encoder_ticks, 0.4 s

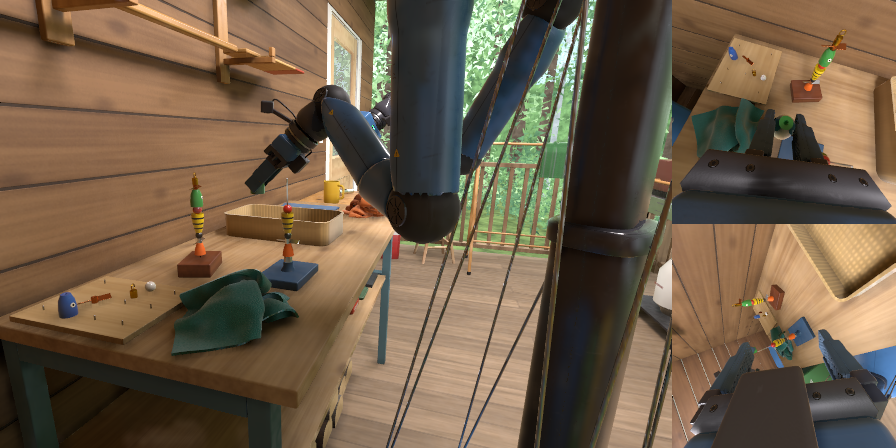R joints 9 24 99 55 -108 21, 581 -121 307, 17 77 -62, 0 -63 -78, 94. L joints -14 -12 137 -34 -92 -140, 442 255 246, 56 43 -70, 61 -79 0, 27. Torso joints 801. Base. Camera -250 645 348, 73 -65 -24, -66 -75 2
2155,2326,3178,2679,822,2289,94,1893,1912,3604,1664,1000,456,27,801,0,0,2048

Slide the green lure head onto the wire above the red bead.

2155,2325,3179,2679,822,2290,94,1709,1976,3620,1602,881,480,18,801,0,0,2048
